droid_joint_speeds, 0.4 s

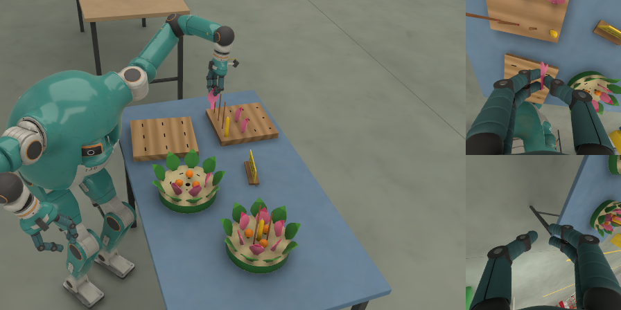R joints 35 97 27 101 111 -97 -46, 462 -402 1011, 27 30 -91, 22 90 37, 17, tips 0 -18 146, 12 16 146, -12 17 146. L joints 105 129 -57 114 -55 103 -9, 320 445 1008, -6 -10 -99, 88 -48 0, 0, tips 0 8 145, 12 -10 147, -12 -10 146. Torso joints 351. Base. Camera 1225 -843 2024, -40 65 -65, 81 58 8

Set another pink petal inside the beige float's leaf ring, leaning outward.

[0.00, 0.00, 0.00, 0.00, 0.00, 0.00, 0.00, 0.86, 0.000, 0.000, 0.000, 0.000, 0.000, 0.000, 0.000, 0.000, 0.000, 0.08, -0.59, 0.34, 0.59, -0.06, -0.18, -0.21, 1.00, 0.000, 0.000, 0.000, 0.000, 0.000, 0.000, 0.000, 0.000, 0.000, 0.000, 0.000, 0.000, 0.000]
